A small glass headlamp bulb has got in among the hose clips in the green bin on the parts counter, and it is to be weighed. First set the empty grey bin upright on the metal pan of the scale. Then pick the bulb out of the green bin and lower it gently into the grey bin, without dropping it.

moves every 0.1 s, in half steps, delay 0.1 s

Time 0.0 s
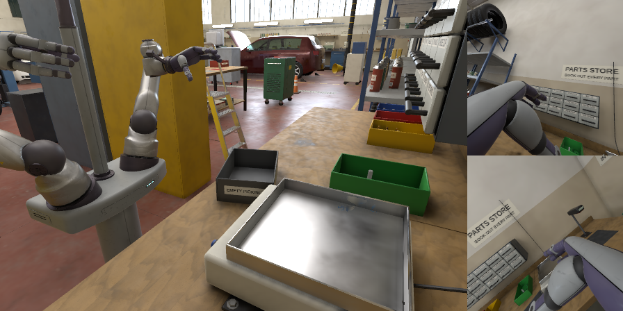C522 R416504405589525538541494409106t516488636i528615637m505616638r482616634 L476517504560534427427560468106t517512636i528385637m506384638r482384634

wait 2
Lr501510502
Lr504541499
Lr506569479
Lr505568459
Lr503540464
hold
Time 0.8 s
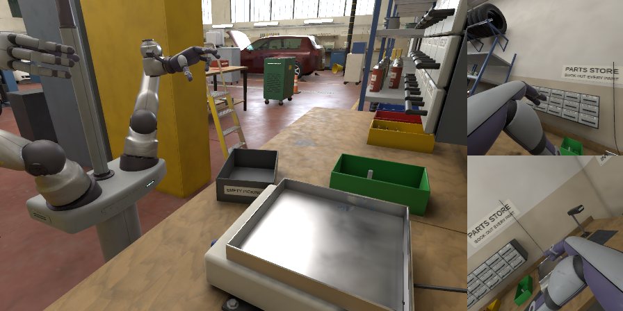C522 R416504405589525538541494409106t516488636i528615637m506616638r482616634 L476517504560534427427560468106t517512636i528385637m506384638r489460607

Lr500505490
Lr500503492
Lr500502493
Rr501490502
Rr504459498
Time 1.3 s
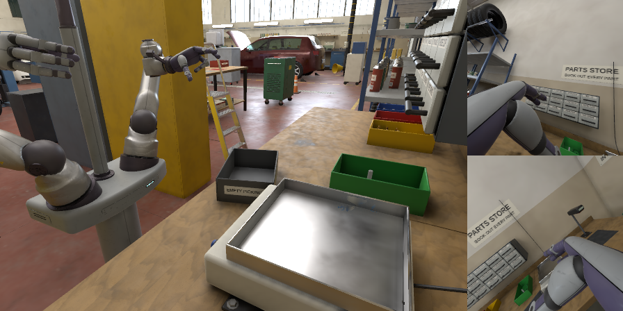C522 R416504405589525538541494409106t516488636i528615637m506616638r482615634 L476516504560534427427560468106t517512636i528385637m506384638r489469589

Rr506431479
Rr505433459
Rr503461465
Rr501484475
Rr500495488
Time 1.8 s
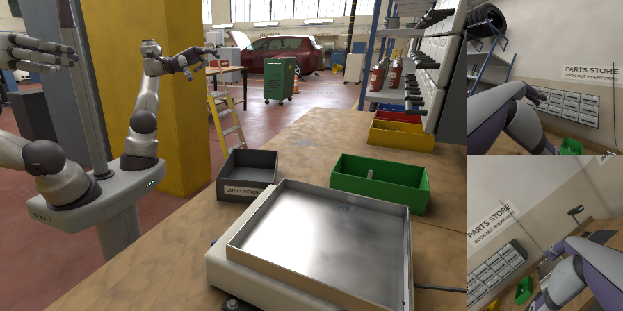C522 R416504405589525538541494409106t516488636i528615637m505616638r489535598 L476516504560534427427560468106t517512636i528385637m505384638r489469588

Rr500497492
L500502497t500494501i499506501m500506500
L501506492504500499500t500489501i499511501m500512500
L503512480510500500500t500488501i499512500m500512500
L507518470514498502500t500488500i499510500m500512500
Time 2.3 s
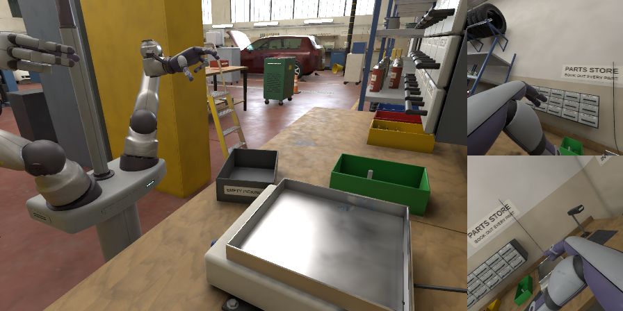C522 R416504405589525538541494409106t516488636i528615637m505616638r489531588 L476517503560535428427561469094t517504637i528394638m506393638r489469588

L508522461518498501500t500489500i499510500m500512500
L508528454521498502500t500489500i499511500m500512500
L510530450523498500500t500488500i499510500m500512500
L510532447524498499500t500489500i499510500m500512500
L510534447524496499500t500490500i499511500m500512500
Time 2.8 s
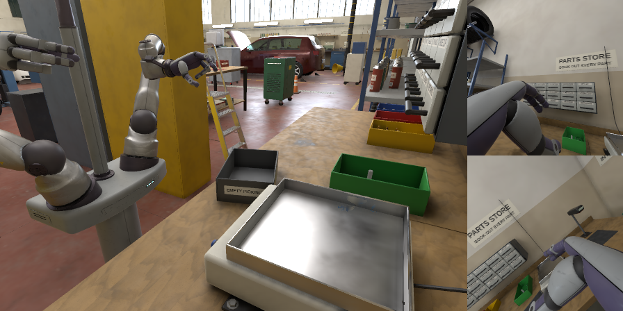C522 R416504405589525538541494409106t516488636i528615637m505616638r489531588 L479525492560549437427565480059t517486637i526410638m506412638r489469588

L510534447524496499500t500491500i499512500m500511500
L509534446523498498500t500491500i499506500m500505500
L509534446523498498500t500497500i499506500m500504500
L510536443523496498500t500496500
L510538443522496499500t500498499i500504499m500503499
